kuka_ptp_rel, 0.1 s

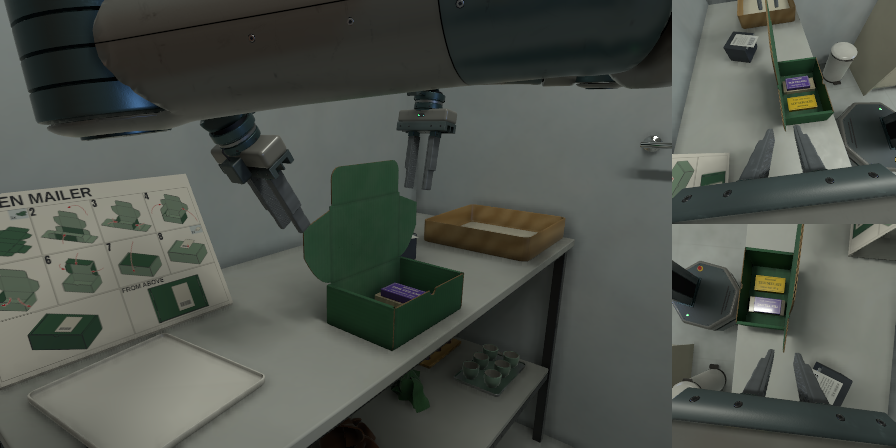R joints 92 29 -93 64 103 -85 -62, 749 -203 1000, -5 19 -98, 99 12 -3, 36. L joints 80 44 -83 85 108 -66 -47, 694 180 977, 6 -56 -83, -99 -14 3, 36. Torso joints 732. Base. Camera 55 605 1161, 75 -61 -24, -63 -78 1

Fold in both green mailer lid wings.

R: PTP_REL {A1 -0.60, A2 -0.05, A3 -0.12, A4 0.15, A5 -0.29, A6 0.63, A7 0.09}
L: PTP_REL {A1 -0.50, A2 -0.34, A3 -0.18, A4 -0.06, A5 -0.37, A6 0.60, A7 0.05}
